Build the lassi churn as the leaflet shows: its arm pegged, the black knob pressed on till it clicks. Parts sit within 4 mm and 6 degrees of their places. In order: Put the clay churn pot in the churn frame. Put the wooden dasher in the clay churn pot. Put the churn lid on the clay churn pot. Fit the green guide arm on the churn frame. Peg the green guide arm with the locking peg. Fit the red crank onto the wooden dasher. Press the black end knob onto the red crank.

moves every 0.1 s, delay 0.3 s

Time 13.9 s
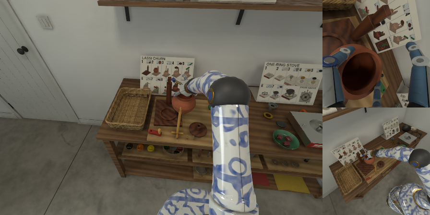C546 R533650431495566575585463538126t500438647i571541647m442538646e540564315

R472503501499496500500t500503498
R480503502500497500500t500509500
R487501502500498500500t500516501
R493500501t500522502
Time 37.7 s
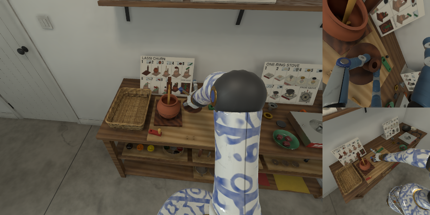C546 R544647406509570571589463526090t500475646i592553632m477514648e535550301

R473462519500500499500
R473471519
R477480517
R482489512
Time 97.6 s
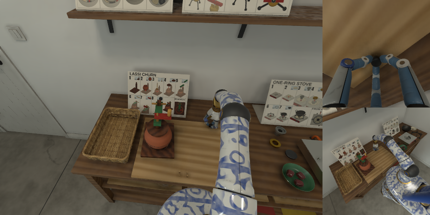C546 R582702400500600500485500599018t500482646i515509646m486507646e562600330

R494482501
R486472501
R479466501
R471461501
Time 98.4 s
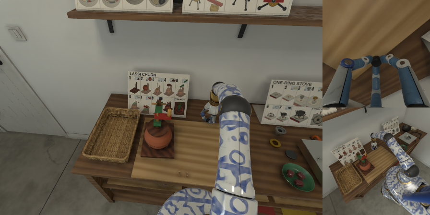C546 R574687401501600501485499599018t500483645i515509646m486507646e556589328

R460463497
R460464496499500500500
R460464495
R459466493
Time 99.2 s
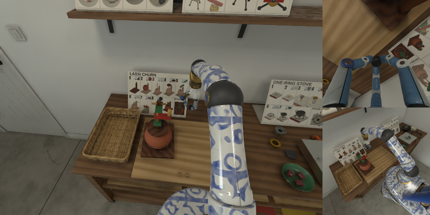C546 R541656399500600500485500599018t500483645i515509646m486508646e540570320

R458471482500500500500
R459473478
R460475476
R463478471
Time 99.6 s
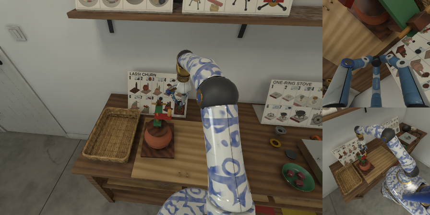C546 R523643394500600500485500599018t500483645i515509646m487508646e532563314

R466480467
R472484466
R478488467
R485492473
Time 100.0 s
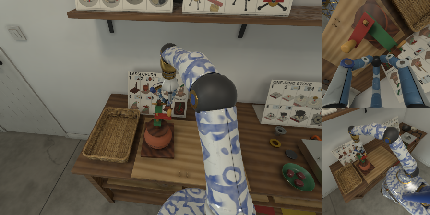C546 R506632384500600501485499599018t500483645i515509646m487508646e526555305

R491495481
R496498490
hold
hold
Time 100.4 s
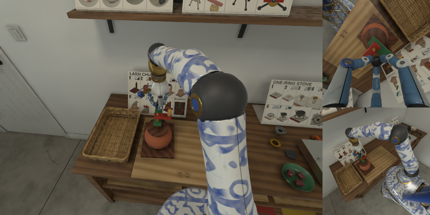C546 R496627371500600501485499599018t500483645i515509646m487508646e524548295

hold
R500503500
R500507500
R500510501
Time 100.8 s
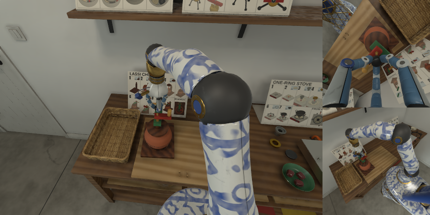C546 R495626368500600500485500599018t500483645i515509646m487508646e524547293

R500511501i468481474m532486477
R500511500
R500509500
R500507500
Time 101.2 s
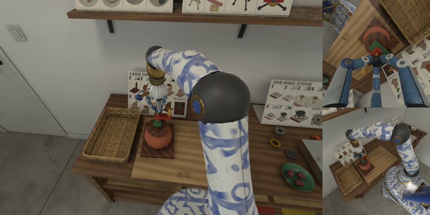C546 R495629369500600500485500599018t500483645i515509646m487508646e524547294

R500506500
R500505500
R500504500
hold
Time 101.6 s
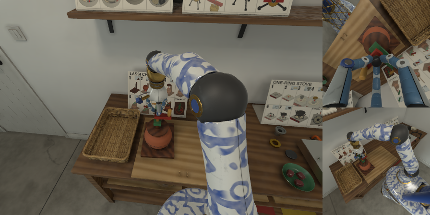C546 R495633369500600500485500599018t500483645i516509646m487509646e524548295

hold
hold
R501502500
R501504500t501523486i467482474m531485477
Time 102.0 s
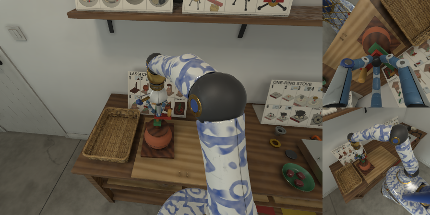C546 R495635369500600500485500599018t500483645i516509646m487509646e523548295

R500506500
R500506500
R500508499
R500510500
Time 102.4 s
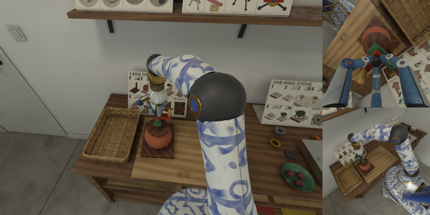C546 R495636369500600500485500599018t500483645i515509646m487508646e523549296

R500510500
Rt500523487i468481476m530481476
R500507500
R500504500
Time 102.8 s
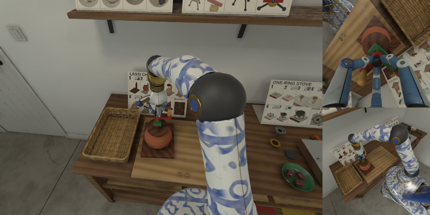C546 R495636369500600501485499599018t500483645i515509646m487508645e523549296

R500501500
R500498500
R500495500
R500493500
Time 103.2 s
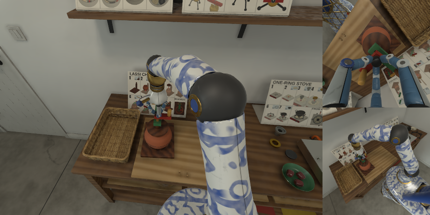C546 R495636369500600501485499599018t500483645i515509646m487507645e523549296

hold
hold
hold
R500501500
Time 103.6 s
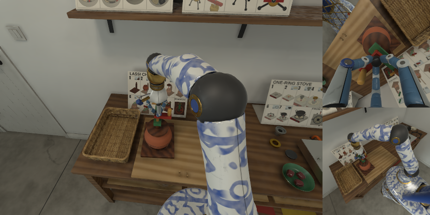C546 R495634369500600500485500599018t500483645i515509646m486507645e524548295

R500503500
R500504500t500524486i469481476m531484476
R500504500
hold
hold
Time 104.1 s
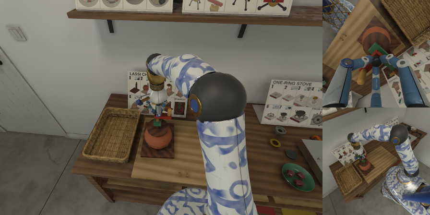C546 R495635369500600500485500599018t500483645i515509646m486507645e523548295

hold
Rt500513494i483490490m517491490
Rt500499500i499500500m501500500
Ri501500500m499500500
Rt500499500i501501500m499500500
Rt500499500i501501500m499500500
Rt500498500i502501500m499501500
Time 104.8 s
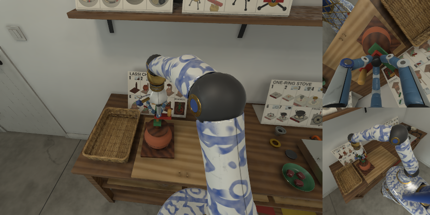C546 R495636369500600500485500599021t500481646i516509646m485508646e523549296

Rt500490500i508504500m490506500
Rt500489500i508504500m489507499
Rt500493501m492505500
hold
Ri501501500
hold
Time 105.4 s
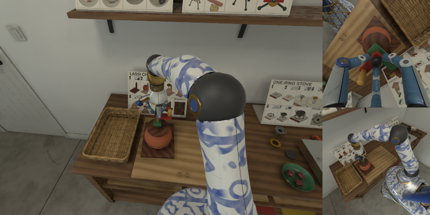C546 R495636369500600500485500599037t500473646i523513646m478513646e523549296

hold
R501490499501500500500
R502479498502500501500
R503471494507500503500
R505469490513500505500
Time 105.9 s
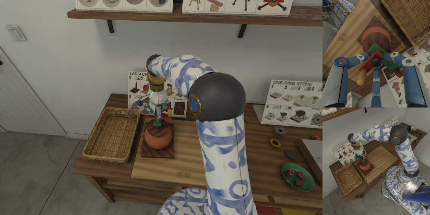C546 R495636369500600500485500599043t500470647i525515646m474515646e523549296

R507472484520500507500
R508478481524500509500
R509485479526500510500
R509489479527500511500
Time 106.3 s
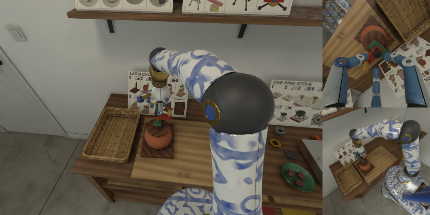C546 R496624366495599514486485598043t500471647i525515646m474515646e527543286

R509491477527500511500
R509492475525500510500
R508494476520500508500
R506496480514500505500
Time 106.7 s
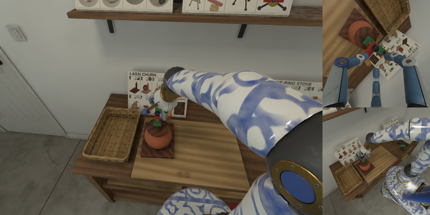C546 R499618360483587545489452587043t500471647i525515646m474515646e536535259

R504498489507500502500
hold
hold
hold
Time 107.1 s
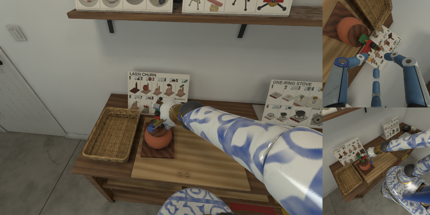C546 R502614350474566570496427568043t500471647i525515646m474515646e543535239

R500499500
hold
hold
hold
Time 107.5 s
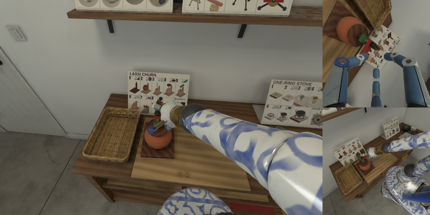C546 R502614350474566570497427568043t500471647i525515646m474515646e543536237

hold
hold
hold
hold
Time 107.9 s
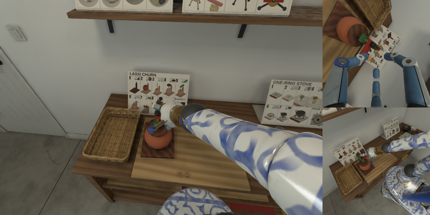C546 R502614350474566570497427568043t500471647i525515646m474515646e543536237

hold
hold
hold
hold
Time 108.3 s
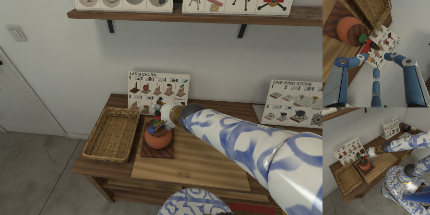C546 R502614350474566570497427568043t500471647i525515646m474515646e543536237

done
